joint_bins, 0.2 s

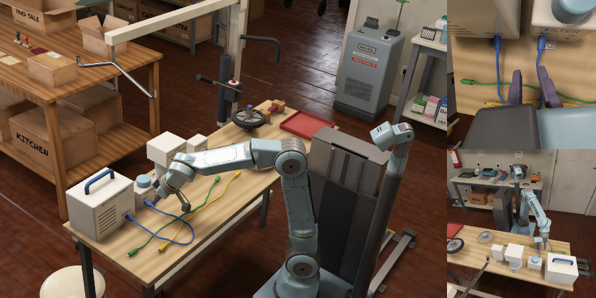R joints 60 8 6 101 -28 48 13, 328 -435 92, 16 -50 -85, -95 -31 0, 24. Torso joints 194. Base. Camera 1273 533 1174, -67 -50 -54, -62 78 6

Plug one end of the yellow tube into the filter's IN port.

137 121 137 135 160 121 74 86 128 128 128 128
